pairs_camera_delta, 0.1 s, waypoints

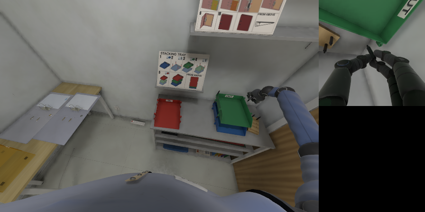R 904 -78 1040, 34 13 93, -31 -92 24, 0, tips 0 -11 176, 15 13 178, -15 3 175. Base. Camera 977, -1 -63 -78

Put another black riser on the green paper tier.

position x=-11 y=-38 z=+5 rotation rx=+0.4 ry=+1.2 rz=+1.6 thumb thumb_x=+0 thumb_y=+8 thumb_z=-3 index index_x=+0 index_y=-13 index_z=-5 middle middle_x=+0 middle_y=-1 middle_z=+0 | base forward=+0 left=+0 turn_left=+0.0
